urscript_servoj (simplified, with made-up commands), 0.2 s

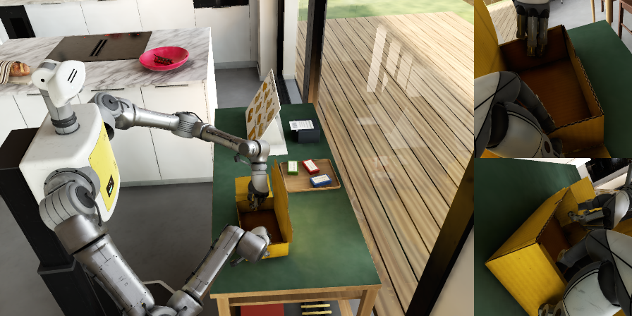R joints 27 36 -41 106 60 -53 -54, 614 -103 862, 42 10 -90, -6 99 9, 15, tips 17 38 133, 26 70 135, 6 68 134, -11 45 63. L joints 43 38 -46 89 87 -72 -31, 591 129 861, -29 -1 -96, -21 98 5, 0, tips 18 -42 121, 20 -56 123, 7 -48 68, -11 -46 60. Torso joints 808. Base. Camera 469 -966 1967, 6 79 -61, 99 -11 -5
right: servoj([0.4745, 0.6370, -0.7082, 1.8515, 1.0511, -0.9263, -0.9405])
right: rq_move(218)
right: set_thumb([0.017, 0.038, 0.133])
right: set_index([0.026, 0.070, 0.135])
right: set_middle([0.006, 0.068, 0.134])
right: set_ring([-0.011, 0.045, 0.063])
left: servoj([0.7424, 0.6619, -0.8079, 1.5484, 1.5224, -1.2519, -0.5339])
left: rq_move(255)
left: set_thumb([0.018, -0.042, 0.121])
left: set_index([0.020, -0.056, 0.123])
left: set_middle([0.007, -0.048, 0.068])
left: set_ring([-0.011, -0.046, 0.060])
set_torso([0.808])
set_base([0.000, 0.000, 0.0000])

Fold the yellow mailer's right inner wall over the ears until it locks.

right: servoj([0.4670, 0.6618, -0.6784, 1.8183, 1.2217, -0.8712, -1.0794])
right: rq_move(255)
right: set_thumb([0.014, 0.061, 0.123])
right: set_index([0.024, 0.056, 0.130])
right: set_middle([0.006, 0.053, 0.127])
left: servoj([0.7369, 0.6589, -0.8128, 1.5429, 1.5176, -1.2489, -0.5301])
left: rq_move(254)
left: set_thumb([0.021, -0.068, 0.108])
left: set_index([0.025, -0.032, 0.106])
left: set_middle([0.007, -0.048, 0.067])
set_base([0.000, 0.000, 0.0001])
